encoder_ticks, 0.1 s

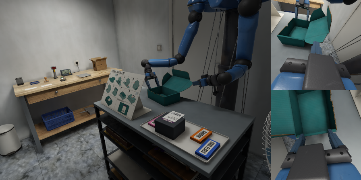R joints 17 16 79 32 -105 -104, 508 -224 84, -3 54 -84, 100 5 0, 81. L joints 17 -13 105 70 -103 -92, 356 87 153, 6 -94 -34, -100 -7 0, 0. Torso joints 830. Base. Camera 1144 865 500, -37 -87 -33, -90 42 -9
2237,2232,2951,2411,848,869,81,2238,1905,3242,2846,876,1003,0,830,0,0,2048

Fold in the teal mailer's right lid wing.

2231,2233,2931,2397,865,866,82,2233,1910,3238,2845,880,1007,0,829,0,0,2048
